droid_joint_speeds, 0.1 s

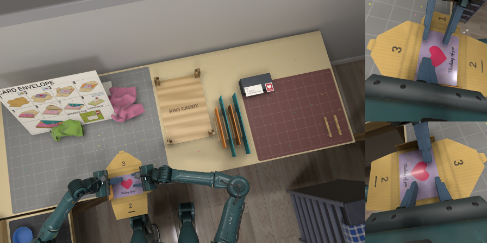R joints 81 31 -93 106 -81 41 -26, 406 66 819, -3 73 -69, 100 5 1, 40. L joints 43 53 -42 113 -84 74 -43, 416 137 820, 3 -67 -74, -100 -4 -1, 0. Torso joints 260. Base. Camera 440 -162 2092, 16 -2 -99, -15 -99 0

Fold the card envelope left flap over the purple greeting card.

[0.00, 0.00, 0.00, 0.00, 0.00, 0.00, 0.00, 0.64, -0.02, 0.01, 0.00, -0.01, 0.00, -0.01, -0.03, 0.99, -0.002, 0.000, 0.000, 0.00]
